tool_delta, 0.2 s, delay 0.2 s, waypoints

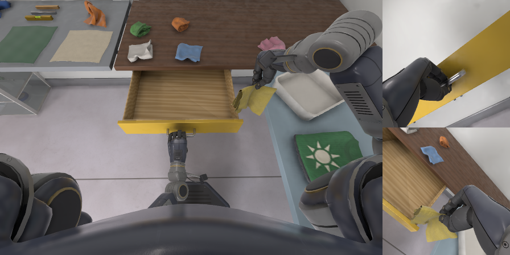R 206 372 343, 0 100 0, -20 0 98, 0, tips 17 37 124, 21 50 125, 5 46 125, -12 47 122, -28 49 109. L -38 639 286, 0 54 84, -1 84 -54, 0, tips 14 -44 123, 19 -52 124, 4 -48 123, -12 -48 121, -27 -59 109. Base. Head 0 63. Camera 1344, 0 89 45, 100 0 0

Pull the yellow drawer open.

R500500500502500501501t504537480i497477488m499490494r500500500l500501500 L499500498500499499500t501497499i500501499m500500500r500500500l500500500 B500500500 E500500
